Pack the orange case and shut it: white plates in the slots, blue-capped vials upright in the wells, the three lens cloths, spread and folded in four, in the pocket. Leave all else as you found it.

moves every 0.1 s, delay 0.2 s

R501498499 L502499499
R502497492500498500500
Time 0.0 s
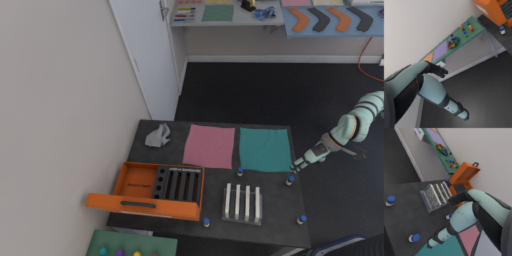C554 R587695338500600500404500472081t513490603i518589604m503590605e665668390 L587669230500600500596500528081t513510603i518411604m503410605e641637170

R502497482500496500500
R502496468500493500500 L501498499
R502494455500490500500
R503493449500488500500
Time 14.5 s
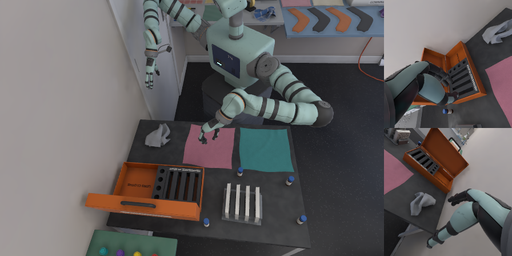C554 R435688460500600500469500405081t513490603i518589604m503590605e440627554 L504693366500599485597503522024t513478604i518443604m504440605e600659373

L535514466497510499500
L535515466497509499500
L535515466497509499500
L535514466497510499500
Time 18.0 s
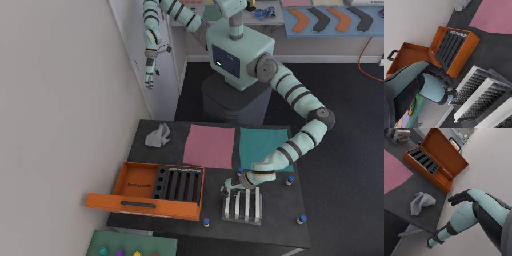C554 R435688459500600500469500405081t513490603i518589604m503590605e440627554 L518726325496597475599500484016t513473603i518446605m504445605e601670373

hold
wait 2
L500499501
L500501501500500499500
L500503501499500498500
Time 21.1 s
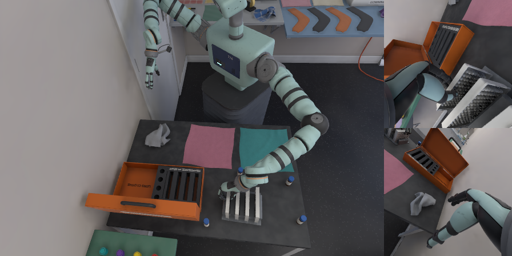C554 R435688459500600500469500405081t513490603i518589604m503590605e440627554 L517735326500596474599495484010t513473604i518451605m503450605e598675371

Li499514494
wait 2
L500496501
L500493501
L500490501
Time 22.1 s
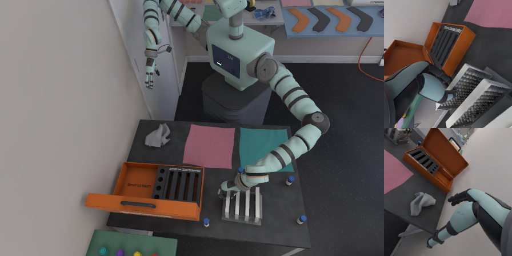C554 R435688459500600500469500405081t513490603i518589604m503590605e440627554 L517732326500596474599495484009t512473604i518451605m503450604e598673371

L500489501
L500492501
hold
hold
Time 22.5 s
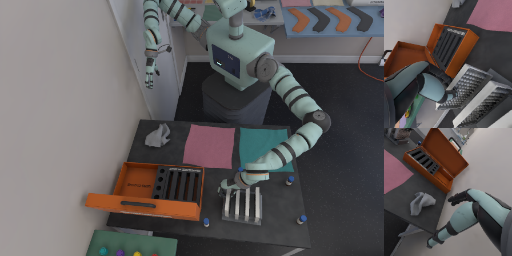C554 R435688459500600500469500405081t513490603i518589604m503590605e440627554 L517728326500596473599495484009t512473604i518451605m503450604e598671371

hold
L500491502e498494499
L500483502
L498475502
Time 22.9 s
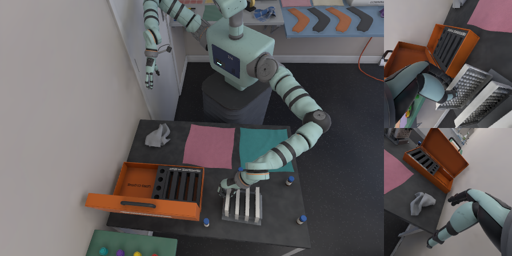C554 R435688459500600500469500405081t513490603i518589604m503590605e440627554 L516726326500596474599495484009t512473604i518451605m503450604e598670371

L494470504
L485475509
L476485513500499501500
L471493515500498502500
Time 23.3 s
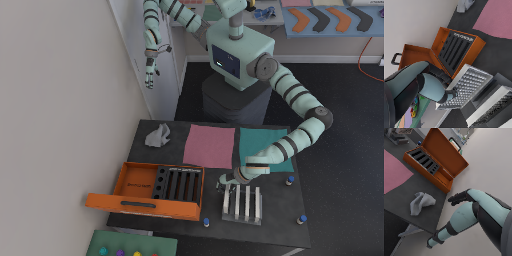C554 R435688460500600500469500405081t513490603i518589604m503590605e440627554 L513716327500596473599495484009t512473604i518452605m503450604e597667371

L470497515
L470499516500499502500
L470499517500499502500
L471499516500498502500
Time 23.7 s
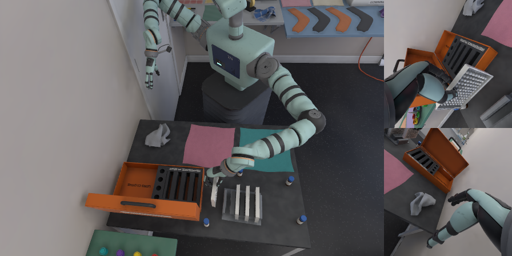C554 R435689459500600500469500405081t513490603i518589604m503590605e440627554 L500715334499596474599497486009t512473604i518452605m503450604e590669369

L472501516500498502500
L475504514
L479507511500500501500
L486508508
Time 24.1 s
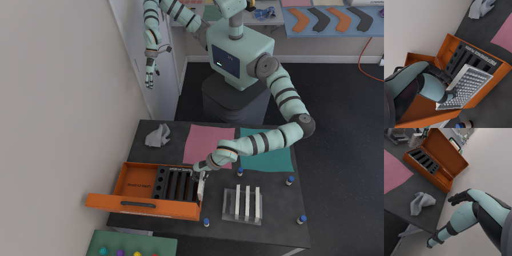C554 R435688460500600500469500405081t513490603i518589604m503590605e440627554 L487716340497597474599499488009t512473604i518452605m503450604e581672367

L492507506
L497503503
hold
hold
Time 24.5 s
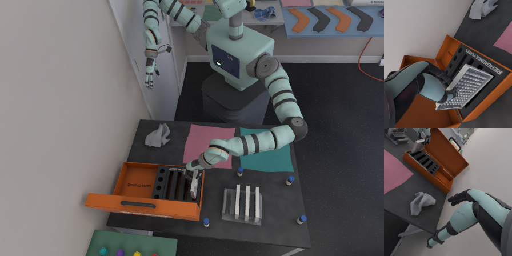C554 R435688460500600500469500405081t513490603i518589604m503590605e440627554 L483720342497597474599500488009t512473604i518452605m503450604e578674367

L501500501
L500501501500499501500
L500502500500498501500
L500503500501498500500
L500503501t502480492i499513495m501505499
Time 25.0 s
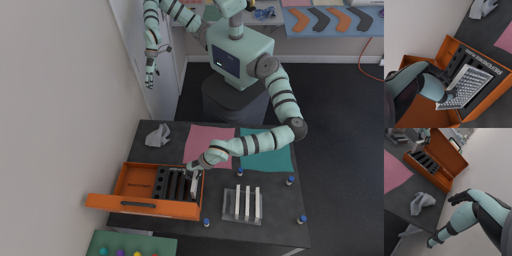C554 R435688460500600500469500405081t513490603i518589604m503590605e440627554 L483720342496597474599501489009t512473604i518452605m503450604e578675367

L500502501500499501500
L500501501
L501500501500499501500
L501500501t503481493m500507497
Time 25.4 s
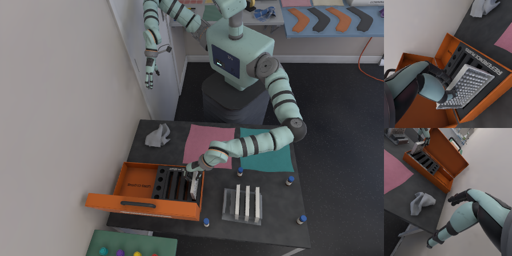C554 R435688460500600500469500405081t513490603i518589604m503590605e440627554 L482722342496597475600501491009t512472604i518451606m504449606e577675367

hold
hold
hold
L500497501
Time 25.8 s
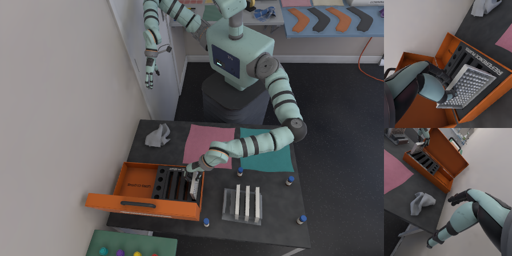C554 R435688460500600500469500405081t513490603i518589604m503590605e440627554 L482723342496597475600502492009t511472604i519451606m504449606e578676367

L501496501
L501496501499499501500
L501497501499498503500t504481492
L501498501499497504500e505498501
L501498501499497504500
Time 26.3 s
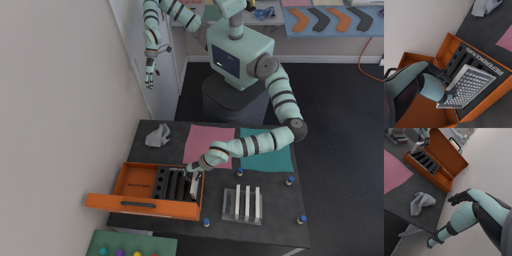C554 R435688460500600500469500405081t513490603i518589604m503590605e440627554 L482722342496597475600503493009t511472604i519451606m504449606e578675367

L501498501499498503500
hold
L501498501
hold
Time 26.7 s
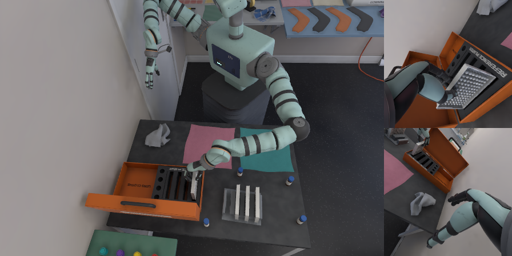C554 R435688460500600500469500405081t513490603i518589604m503590605e440627554 L482722342491596473600508496009t512472604i519451606m504449606e580675367

hold
L501498501500500501500
L501498502500501501500
L501499502499502501500t504481493i498514494m500507496
L501499501499502501500
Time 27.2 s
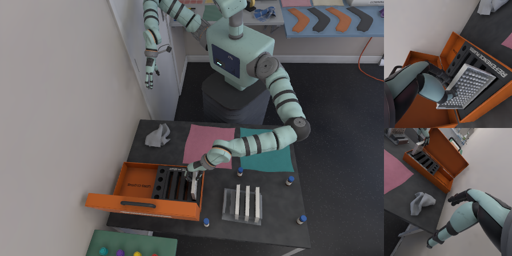C554 R435688460500600500469500405081t513490603i518589604m503590605e440627554 L483722342490596473600509496009t512472604i519451606m504449606e581675367

L501500501500502502500
L501501502
L501502502
L501503501
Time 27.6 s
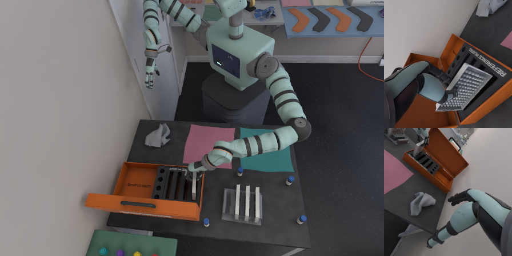C554 R435688460500600500469500405081t513490603i518589604m503590605e440627554 L483723342488595473599511493009t513472604i517451606m504450604e582676368

L500503501
L500502501
L501503502
L500498501
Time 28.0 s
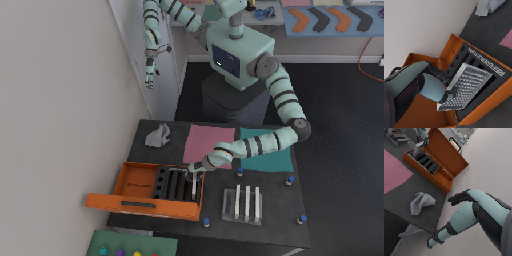C554 R435688460500600500469500405081t513490603i518589604m503590605e440627554 L483724342487595473599511493009t513472604i517451605m504450604e582676368

L500498501
hold
hold
hold
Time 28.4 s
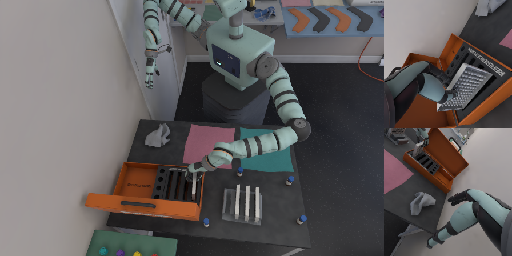C554 R435688460500600500469500405081t513490603i518589604m503590605e440627554 L483724342488596473599511493009t513472604i517451605m504451604e581676368

hold
L501498501
L501496501
L500495502
L500494502m500505498
L501494501
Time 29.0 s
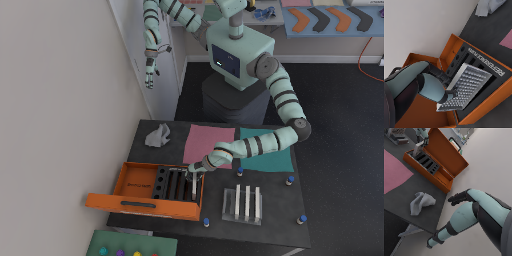C554 R435688460500600500469500405081t513490603i518589604m503590605e440627554 L483723342488596473599511493009t513472604i517451605m504451604e582676368

L501494501
hold
L500497501
hold
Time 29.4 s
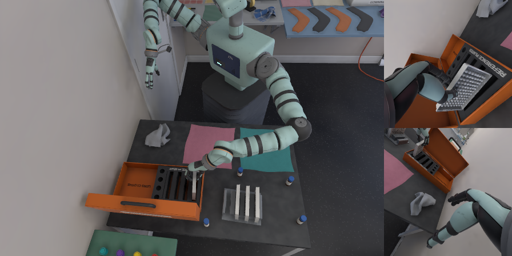C554 R435688460500600500469500405081t513490603i518589604m503590605e440627554 L483722342488596473599511493009t513472604i517451605m504450604e582675367

hold
hold
hold
Lt502480492
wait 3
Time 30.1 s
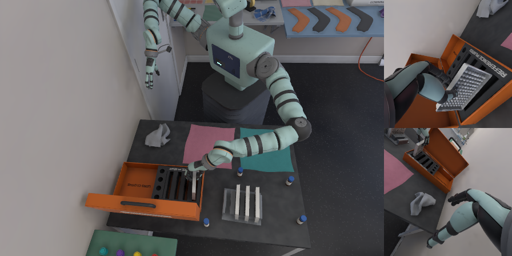C554 R435688460500600500469500405081t513490603i518589604m503590605e440627554 L483722342488596473599511493009t513472604i517451605m504450604e582675367

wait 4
L501497501499501499500
L501497502498501498500
L500498503498502498500
L500498504498503497500
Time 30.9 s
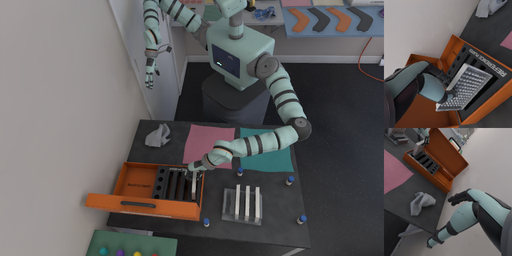C554 R435688460500600500469500405081t513490603i518589604m503590605e440627554 L483722342489595472599509492009t512472604i517451605m504450604e581675367

L501497504497503497500
L501497503497503498500
L501497502498502498500
L501498502
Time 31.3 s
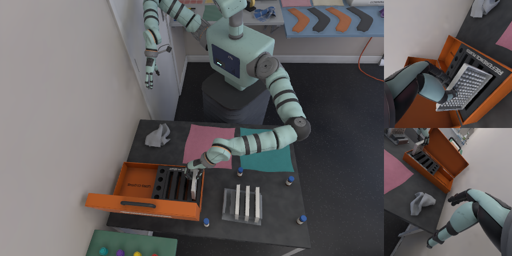C554 R435688460500600500469500405081t513490603i518589604m503590605e440627554 L483721343491595469599505487009t512472604i517451605m504450604e581674367

L500498502
hold
hold
hold
L501499501
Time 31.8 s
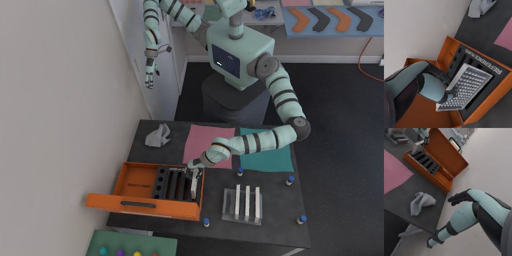C554 R435688460500600500469500405081t513490603i518589604m503590605e440627554 L483721343492594468599504487009t512472604i517451605m504450604e580674367

L501500501
L501501501
L501502502
L500503502
L500503501
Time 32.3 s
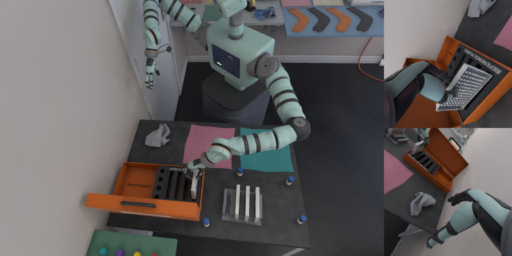C554 R435688460500600500469500405081t513490603i518589604m503590605e440627554 L483722343492594468599504487009t512472604i517451605m504450604e580675367

L501503500501501500500
L501503500502501499500
L501502499503500499500t501480493
L501502499503499500500
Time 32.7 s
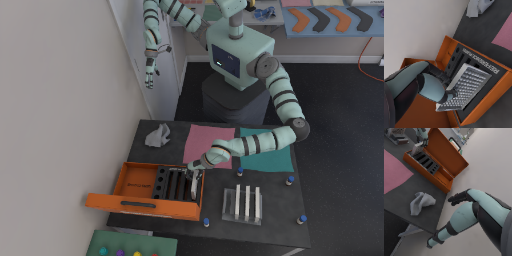C554 R435688460500600500469500405081t513490603i518589604m503590605e440627554 L483724343492595470599504486009t512472604i517451605m504450604e580676367

L500502499502500500500
L500502499502500500500
L501503499502500500500
L501503500502500500500
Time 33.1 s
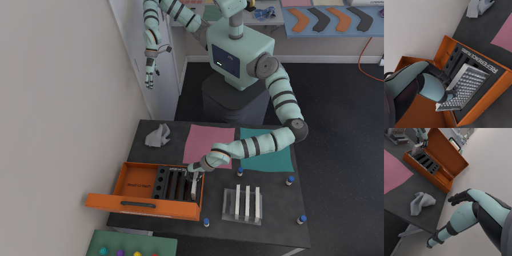C554 R435688460500600500469500405081t513490603i518589604m503590605e440627554 L483726342493596474599504487009t512472604i517451605m504450605e579677367

L500502500
L500503500501500500500
L501503501
L501503501
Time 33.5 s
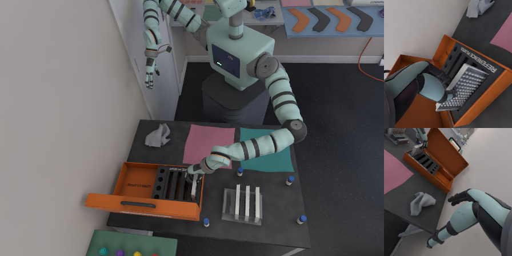C554 R435688460500600500469500405081t513490603i518589604m503590605e440627554 L483728342493597476599504487009t512472604i517451605m504450605e578678367

L501503501
L501503501
L500503501
L500503501
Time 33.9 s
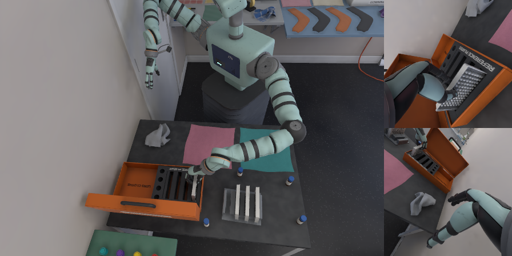C554 R435688460500600500469500405081t513490603i518589604m503590605e440627554 L483730342493597476599504487009t512472604i517451605m504450605e578679367

L501503501
L501503501
L501503501
L501503501
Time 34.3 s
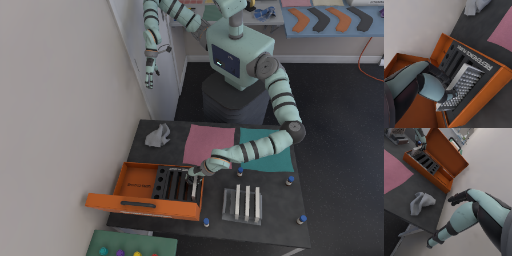C554 R435688460500600500469500405081t513490603i518589604m503590605e440627554 L483733342493597476599504487009t512472604i517451605m504450605e578680368

L500503501
L500503501
L501503501
L501502501
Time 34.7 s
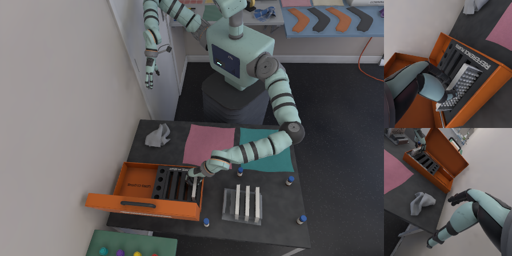C554 R435688460500600500469500405081t513490603i518589604m503590605e440627554 L483735342493597476599504487009t512472604i517451605m504450605e578682368

L501501501
L501502501
L501498501t502480492m499504499
hold
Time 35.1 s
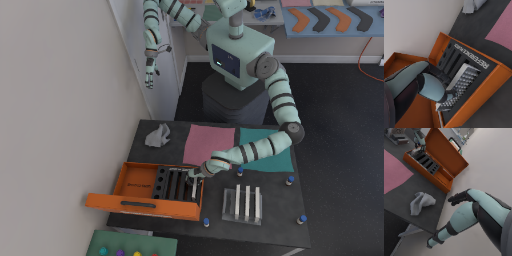C554 R435688460500600500469500405081t513490603i518589604m503590605e440627554 L483736342492597476599504487009t512472604i517451605m504450605e578682368

hold
hold
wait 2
Lt501490497i500507498m500502499
Lt500501500i500501500m500501500
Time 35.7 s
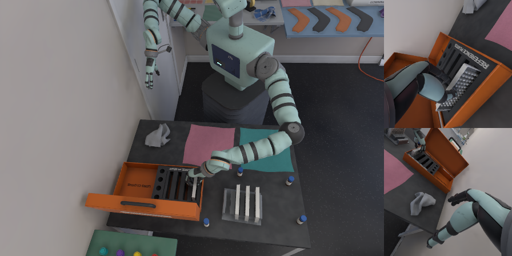C554 R435688460500600500469500405081t513490603i518589604m503590605e440627554 L483735342493597476599504487010t512472604i517450606m502449605e578682368

Li500499500m500499500
Lt500501500i500499500m500498500
Lt500501500i500498500m500497500
Lt500502500i500497500m500497500
Lt501505500i500494499m500496500
Lt501504500m501497500
Lt501502500i501497500
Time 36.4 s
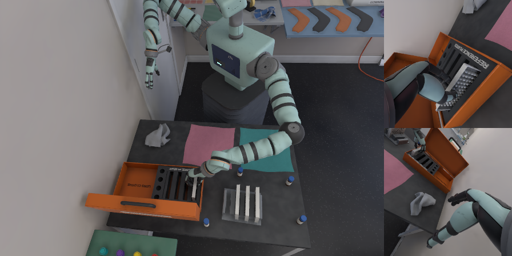C554 R435688460500600500469500405081t513490603i518589604m503590605e440627554 L483735342493597476599504487016t511475604i517447606m502446605e578682368

hold
hold
hold
L500490501
L502480501
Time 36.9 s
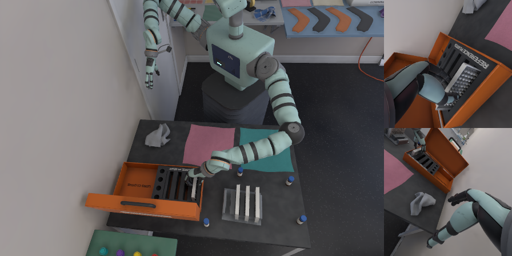C554 R435688460500600500469500405081t513490603i518589604m503590605e440627554 L483735342493597476599504487022t512478604i518443606m503444605e578682368

L510474498500500499500
L519474494
L529483489499501498500
L537493486499501497500
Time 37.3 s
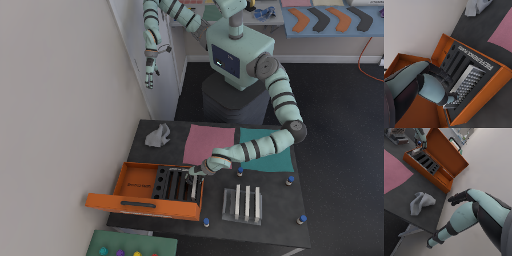C554 R435688460500600500469500405081t513490603i518589604m503590605e440627554 L485727341493597476599504487022t512478604i518443606m503444605e582676368

L539497485
L539498485500501498500
L539498485499501497500
L539498486499501497500
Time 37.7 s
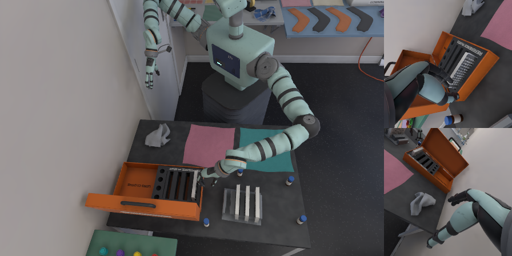C554 R435688460500600500469500405081t513490603i518589604m503590605e440627554 L499724335495597475599501486022t512478604i518443606m503444605e590673369

L539497486499501497500
L537498486
L531505488500500498500
L523511491500500498500
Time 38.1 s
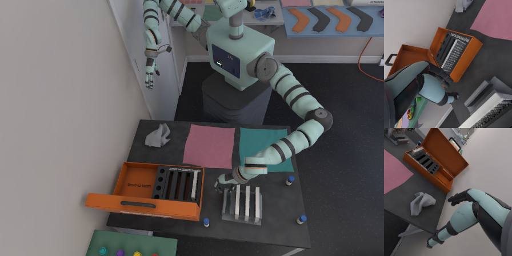C554 R435688460500600500469500405081t513490603i518589604m503590605e440627554 L518724328499596474599497484022t512478604i518443606m503444605e602668373

L513513496
L504512500
L500507502
hold
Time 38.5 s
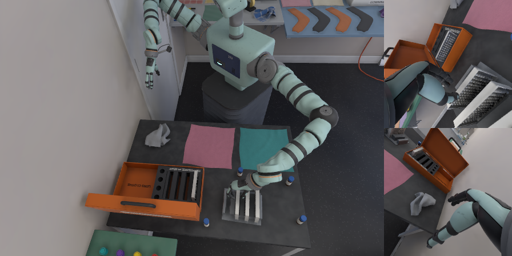C554 R435688459500600500469500405081t513490603i518589604m503590605e440627554 L527729324500597474599495484022t512478604i518443606m503444605e604670374

hold
hold
hold
L501500501
L501502501
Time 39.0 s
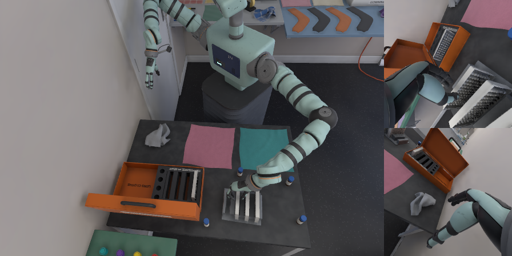C554 R435688459500600500469500405081t513490603i518589604m503590605e440627554 L527731324501597474599495484022t512478604i518443606m503444605e604670374

L500503501
L500503501
L501503501
L501504501
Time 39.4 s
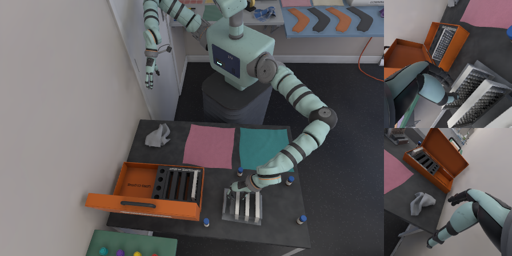C554 R435688459500600500469500405081t513490603i518589604m503590605e440627554 L527732324501597474599495484022t512478604i518443606m503444605e604671374

L501504501
L501503501
L500501502
L500500502
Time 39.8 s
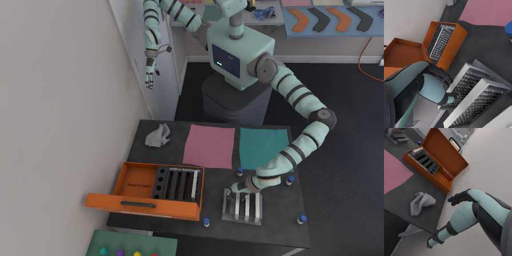C554 R435688459500600500469500405081t513490603i518589604m503590605e440627554 L527735324501597474599495484022t512478604i518443606m503444605e604672374

hold
hold
Lt500497500i500504500m500502500
Lt500495500i500507500m500505500
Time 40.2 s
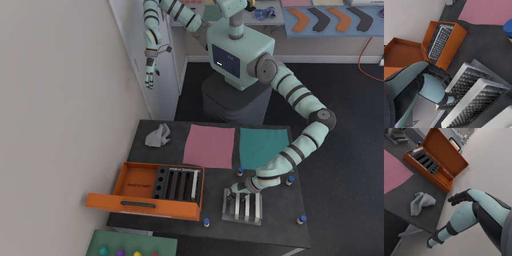C554 R435688459500600500469500405081t513490603i518589604m503590605e440627554 L527736324501597474599495484022t512478604i518443606m503444605e604672374

Lt500495500m500505500
Lt500495500i500507500m500505500
Lt500496500i500507499m500505500
Lt500501500i500502499m500506500
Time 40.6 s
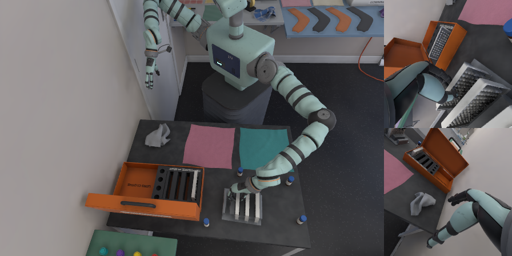C554 R435688459500600500469500405081t513490603i518589604m503590605e440627554 L527735324501597474599495484013t512474605i518449606m503448606e604672374

Lt501493498i499506498m500502499
Lt502484494i499510496m500503497
Lt503476491i499513495m500504497
hold
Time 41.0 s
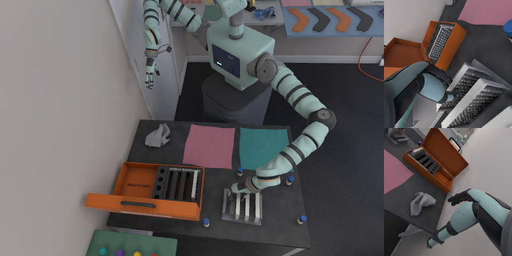C554 R435688459500600500469500405081t513490603i518589604m503590605e440627554 L527735324501597474599495484011t513474605i517452606m503451605e604672374

Lt502479492i499514494m501506497
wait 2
L500496501
L500493501
L500490501
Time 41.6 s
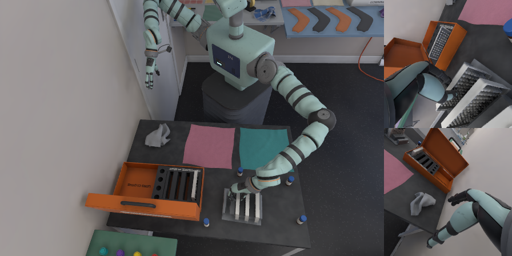C554 R435688459500600500469500405081t513490603i518589604m503590605e440627554 L527735324501597474599495484009t512473604i517451605m504451605e604672374

L500488501e498493499
L500488502
L500488502
L499488501
